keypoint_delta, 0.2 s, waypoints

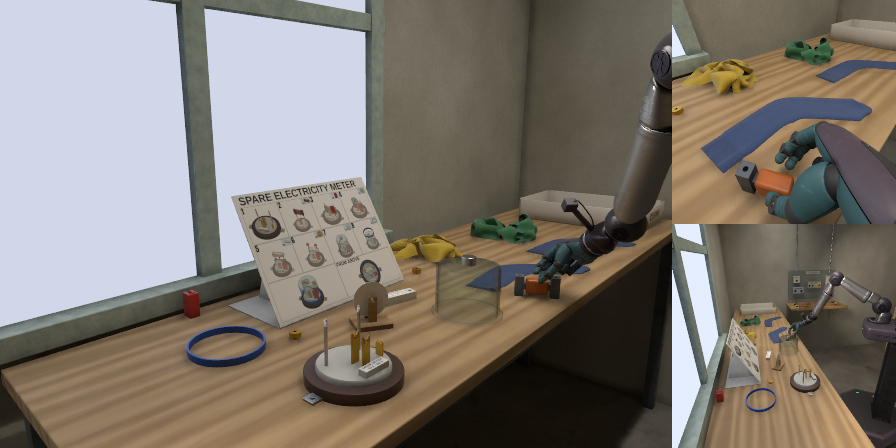R 484 386 1150, -58 80 17, 28 0 96, 34, tips 15 22 124, 23 71 126, 6 72 125, -10 40 66, -21 39 60. Base. Camera 439, 0 21 98, 100 2 0

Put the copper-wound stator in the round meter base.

R500525499501499507497499493t500504500i500494500m500496500r500500500l501500500
